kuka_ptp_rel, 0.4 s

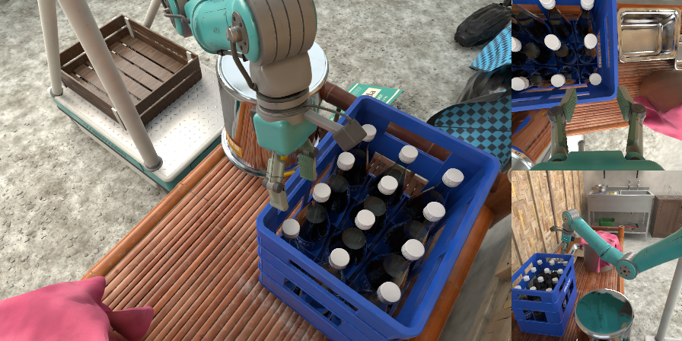R joints 28 41 82 0 -102 152, 973 -353 427, 31 -17 -94, -3 -99 17, 62. Camera 1089 -578 867, -34 41 -85, 79 62 -2

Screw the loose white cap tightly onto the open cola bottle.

PTP_REL {A1 0.36, A2 -6.61, A3 13.47, A4 0.12, A5 4.91, A6 -0.36}
GRIP(68.1)
